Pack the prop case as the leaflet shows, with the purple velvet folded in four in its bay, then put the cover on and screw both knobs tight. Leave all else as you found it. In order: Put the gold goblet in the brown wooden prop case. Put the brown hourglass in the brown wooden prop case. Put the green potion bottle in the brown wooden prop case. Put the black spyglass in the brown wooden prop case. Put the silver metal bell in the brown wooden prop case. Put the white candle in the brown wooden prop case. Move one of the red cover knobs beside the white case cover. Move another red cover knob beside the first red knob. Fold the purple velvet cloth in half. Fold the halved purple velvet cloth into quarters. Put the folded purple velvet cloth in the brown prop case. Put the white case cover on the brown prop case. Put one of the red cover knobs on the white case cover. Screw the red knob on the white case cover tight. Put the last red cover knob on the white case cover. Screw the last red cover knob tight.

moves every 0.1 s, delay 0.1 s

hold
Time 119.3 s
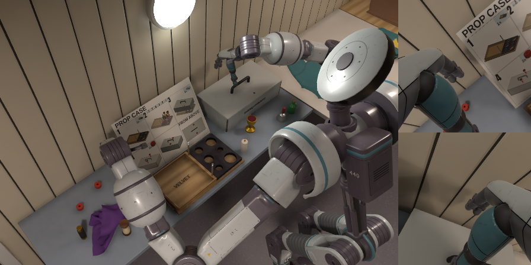C550 R536801591500600500446500584119t521486652i530630654m506630655e657778598 L426802460500600500554500416119t521513652i530370654m506370654e498805361

R500496500
R500489500
R500488500
hold
R500499500
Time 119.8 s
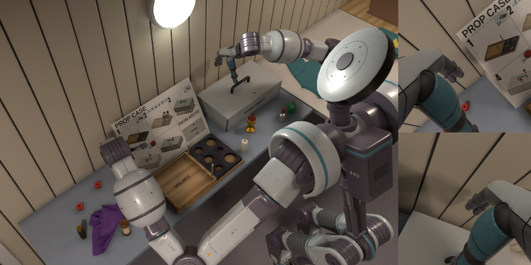C550 R536797591500600499446500584119t521486652i530630654m506630655e657777598 L426802460500600500555500416119t521513652i530370654m506370654e498805361

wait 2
B499501501
B496505502
B491510504
B486515506
B482520509
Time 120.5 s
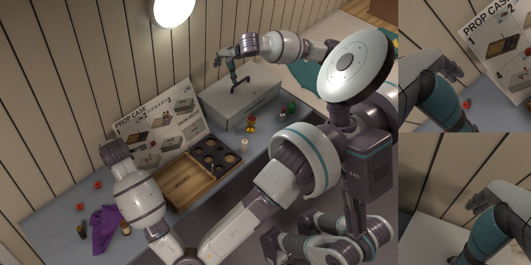C550 R534798588500600499446501584119t521486652i530630654m506630655e655777596 L426802457500600499555499416119t521513652i530370654m506370654e498805358

B479524511
B476528512
B473530513
B470533515
B468535516
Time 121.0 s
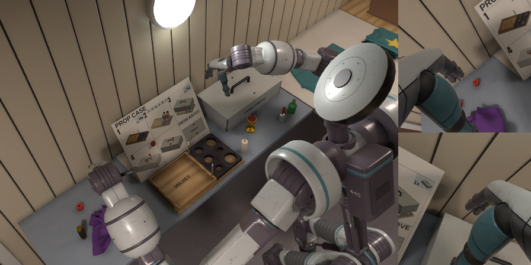C550 R524798566500600499442501582119t521486652i530630654m506630655e644777579 L420802431500600499558499419119t521513652i530370654m506370654e497805335

B467536516
R500499499 B467537516
B467537516
B468536516
B469534516
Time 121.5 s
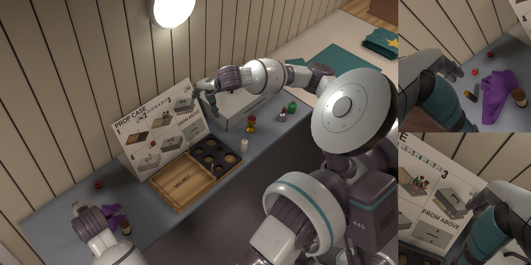C550 R510797533500600500437501578119t521486652i530630654m506630655e629777554 L415802392500600500563500422119t521513652i530370654m506370654e497805301

B471532515
B473529513
B476526511
B480522510
B484518508
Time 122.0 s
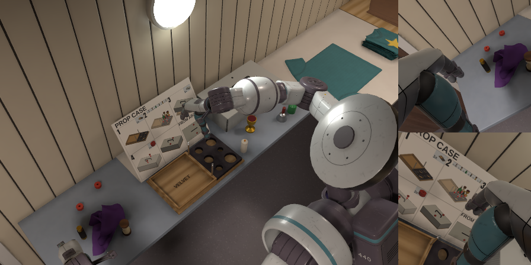C550 R500797504500600500433500575119t521486652i530630654m506630655e618777531 L412802358500600500567500426119t521513652i530370654m506370654e499805272

B488514506
B493509504
B497504502
hold
hold
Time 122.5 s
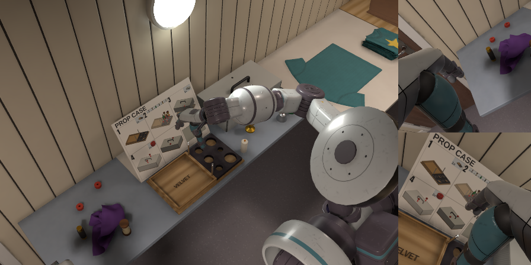C550 R496797493500600500432500573119t521486652i530630654m506630655e613777522 L412802345500600500569500427119t521513652i530370654m506370654e500805261

hold
hold
hold
R520507515500507500500t500503501i500497501m500497500 L507508521500497500500t500497501i500503501m500503500
R540515532500513500500t500506501i500494501m500493500 L514515544500494500500t500494501i500506501m500507500
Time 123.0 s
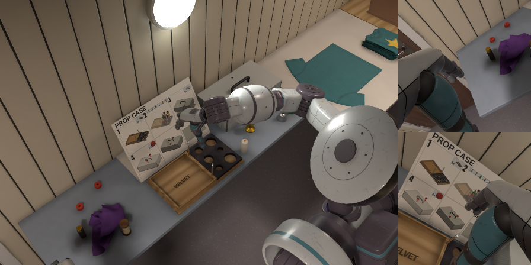C550 R496797493500600500432500573119t521486652i530630654m506630655e613777522 L412802345500600500569500427119t521513652i530370654m506370654e500805261

R550520540500516500500t500509501i500491501m500490500e550508509 L519516555500492501500t500491501i500509501m500510500
R550519539500516500500t500510501i500490500m500489500e549504507 L519515555501492501500t500490500i500510500m500511500
R549518537501515500500t500510500i500490500m500489500e548505504 L517518553501493501500t500490500i500510500m500511500
R547517536501515500500t500511500i500490500m500489500e548505502 L516519551501493501500t500489500i500510500m500511500e483498517
R547518536501516499500t500504500i500498500m500499500e546503501 L516518552501492501500t500494500i500510500m500510500e482502523
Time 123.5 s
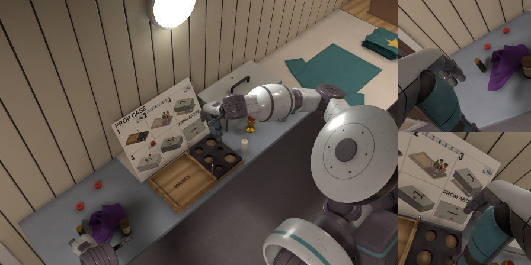C550 R520806513499600500454499589097t522499654i530616655m506617654e638781526 L420811372500600500578500437097t522501653i530384655m506383654e494802266

R548518537500516499500t500515501i500490501m500495500e545501499 L517518553501492501500t500494500i500504500m500505500e481507529
R548519538500516500500t500501500i500499500m500498500e545500497 L517518553501493501500t500495500i500504500m500504500e483514536
R548519538501516500500t500504500i500498500m500498500e544499496 L518518552501493501500t500491500i500504500
R548517537501515500500t501515498i500491499m500493499e542498494 L517517552501493501500t500499500i500500499m500501500
R548518536501515499500t500498500i500502500m500499500e540498493 L516517548501493500500t500496500i500502500m500502500
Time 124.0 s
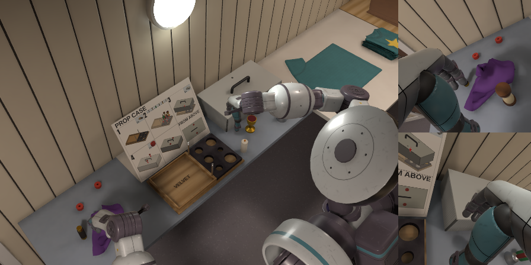C550 R546816533499600501482499598080t521509654i530609655m506610654e663781526 L428820400498600500586501449076t522490653i530394655m506393654e484808283

R548518537501516499500i500502499e538495493 L510510531t500502500i500499500m499500500
R544517534500515500500t499489500e534494493 Lm499500500
R528509520500509500500 Lm500499500
hold
R500500500
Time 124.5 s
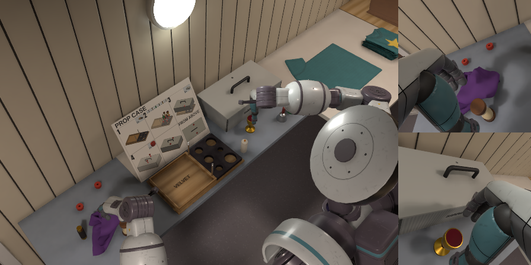C550 R568824550500600501507499600081t521507654i530609654m506609654e682779522 L433825413498600501589502455075t522490653i530394655m505394654e481815297

R498501500
L500500501
hold
L501499501
hold
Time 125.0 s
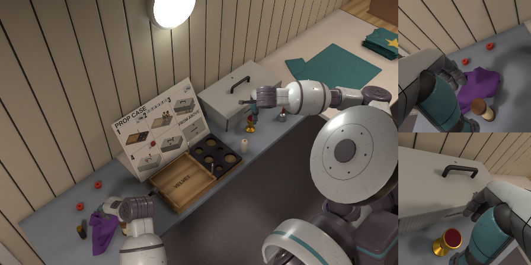C550 R568824550500600502508498600082t521507653i530609654m506609654e681779522 L433825413498600501589502454076t522490653i530394655m506394654e482815297

hold
hold
R495515501t500504500i500495501m500497500
R491529502t500507500i500491501m500493500
R493532502t500510500i500489500m500490500
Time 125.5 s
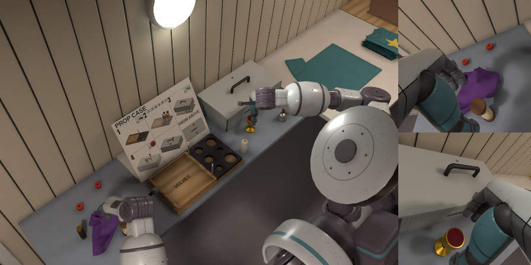C550 R567829550500600502507498600078t521508653i530607655m506607654e681780522 L433825413498600501589502454076t522490653i530394655m506394654e481815297

R497524502t500500499i500501500m500499500 L500500501
R499514500t500509499i500496499m500497499
Rt500499500i500498500m500498500
Rt500503500i500495500m500495500
Ri500499500m500500501
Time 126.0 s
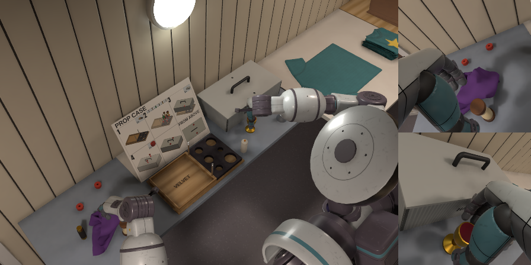C550 R566837551500600502507498600062t521516653i530598654m506600654e679785521 L433824414498600501589502454076t522490653i530394655m506394654e481815297

Rt501516499i500491499m500496499
Rt500501500i500499500m500499500
R501500501t500501500i500499500
Ri500504501m500499501
Rm500499500
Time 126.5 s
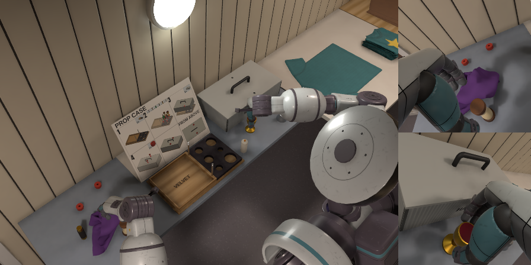C550 R566837551500600502507498600055t521521653i530595654m506597654e679785521 L433825414498600501589502454076t522490653i530394655m506394654e481815297

Ri500501500
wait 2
Rt500503500i500496500m500497500
R500500500500501500500t500505500i500495500m500495500
Ri500495500
R500500500500500500500t500504500i500495500m500495500
Rt500503500i500495500m500495500
Rt500503500i500495500m500495500
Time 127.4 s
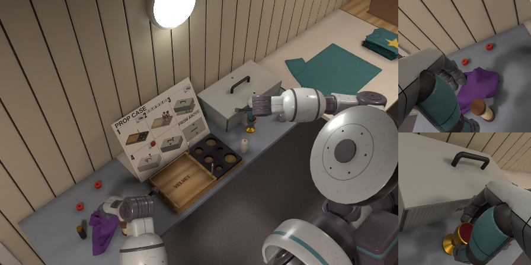C550 R566837551500600502508498600045t521525653i530590655m506591654e679785521 L433825414498600501589502454076t522490653i530394655m506394654e481815297

Rt500503500i500495500m500495500
Rt500499500i500499500m499500500
Rt500504499i500498499m500500499
Rt500509499i500496499m500499499
R499497500500499500500t501511498i500494498m500497499
R497479497500498500500i500494499e499490504
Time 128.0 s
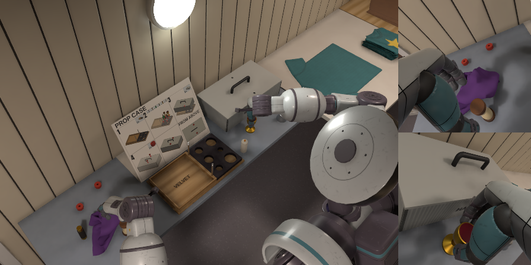C550 R566837551500600502508498600040t521526653i530586654m506587654e679785521 L433825414498600501589502454076t522490653i530394655m506394654e481815297

R493461492500496500500t501510499i500493499m500496500e496485506
R482459481500489500500m500496499e491488506
R471469471500482500500e485493506
R462480470500479500500e479498506
R457486473500478500500e474501505
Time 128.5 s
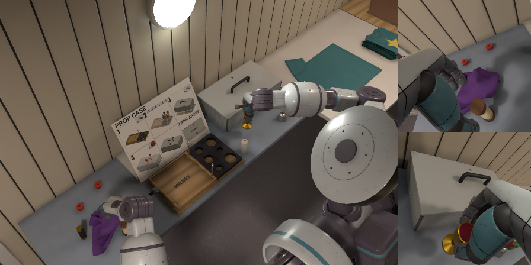C550 R559822544500600502492498600038t521527653i530586655m505587654e676780524 L433825413498600501589502454076t522490653i530394655m506394654e481815297

R452493477500478500500e470504505
R449498480500478500500e467505504
R447501481499478500500e465505503
R448499483500479501500e466504502
R455504484500482501500e471506501
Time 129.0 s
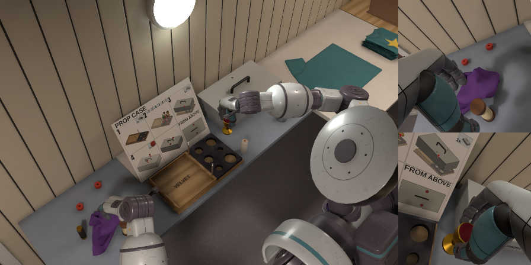C550 R533818531500600502453498588038t522527653i530586655m505587654e658782526 L433824414498600501589502454076t522490653i530394655m506394654e481815297

R464509487500485501500e478507499
R479516493499491501500e490507498
R493520499
R500516500
hold
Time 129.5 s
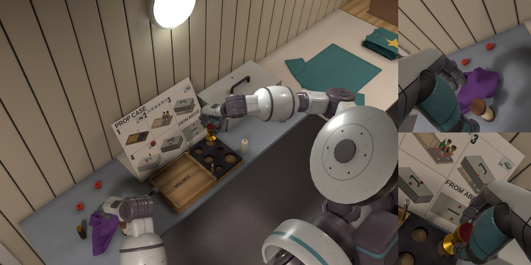C550 R517824525500600502435499576038t522527653i530586655m505587654e648785525 L433825414498600501589502454076t522490653i530394655m506394654e481815297

hold
hold
hold
R501502500
R501504500
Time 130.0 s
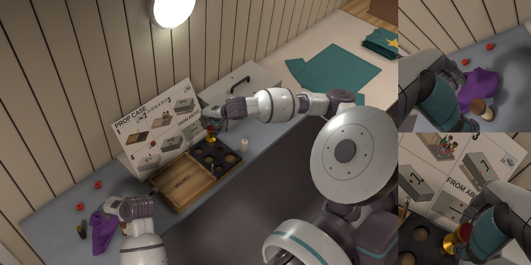C550 R517826525499600501435498576038t522527653i530586655m505587654e649786525 L433825413498600501589502454076t522490653i530394655m506394654e481815297

R501505500
R500505500
R500505500
R500505500
R500505500
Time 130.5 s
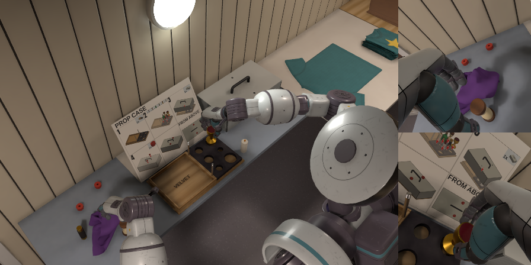C550 R518828525499600501435498576038t522527653i530586655m505587654e649787525 L433825414498600501589502454076t522490653i530394655m506394654e481815297

R500505500
R500505500
R500505500
R500506500
R500506500
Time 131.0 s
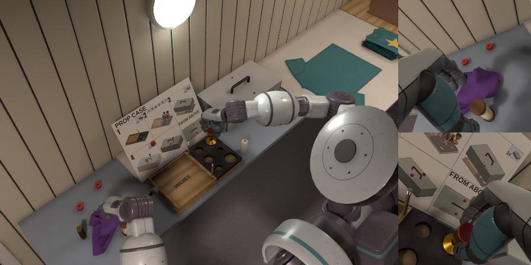C550 R518831525499600501435498576038t522527653i530586655m505587654e649788524 L433825414498600501589502454076t522490653i530394655m506394654e481815297

R500505500
R500504500
R500505500
R500505500
hold
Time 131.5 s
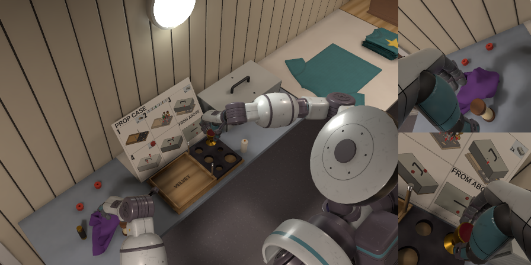C550 R518834526499600501435498576038t522527653i530586655m505587654e650790524 L433825414498600501589502454076t522490653i530394655m506394654e481815297

R500500500
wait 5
Rt501508499i500495499m500498500
R500500500500501501500t500503500i500498500m500499500
Rt500499500i500501500m500501500
R500500500500500500500
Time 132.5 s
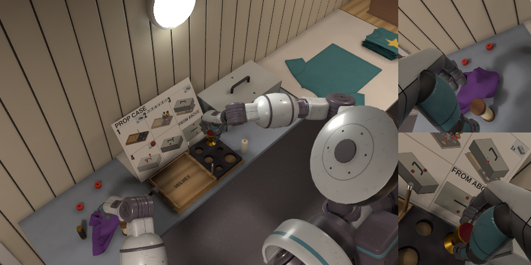C550 R518834526499600501435498576039t521527654i530586655m505587654e650790524 L433825414498600501589502454076t522490653i530394655m506394654e481815297

Rt500499500i500501500m500501500
Rt500499500i500501500m500501500
Rt500497500i500503500m500503500
Rt500494500i500508500m500506500
Rm500506500
Rt500497500m500505500
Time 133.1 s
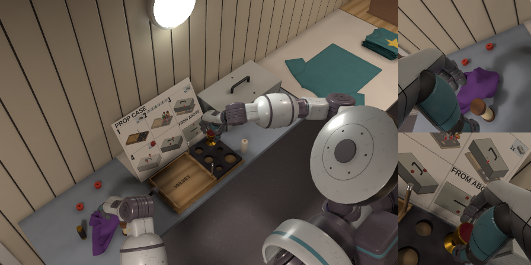C550 R518834526499600501435498576050t521522654i530592655m505592654e650790524 L433825414498600501589502454076t522490653i530394655m506394654e481815297

hold
hold
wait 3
L502515505t500496500i500503500m500504500
L504530508t500493500i500507500m500507500
L503533507t500490500i500510500m500510500
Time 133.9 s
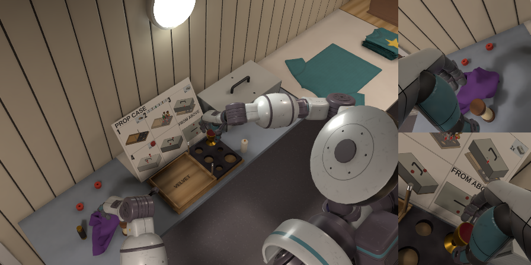C550 R518834526499600501435498576055t521520654i530595655m505596654e650790524 L433827414498600501589502454075t522490653i530394655m506394654e482816297

L501524503t500496500i500505500m500506500
L500513501t500492500i500505500
R500499499 L501505500t500501500i500501500m500501500
Lt499498500i500504500m500504500
L500500500t500498500m500502500
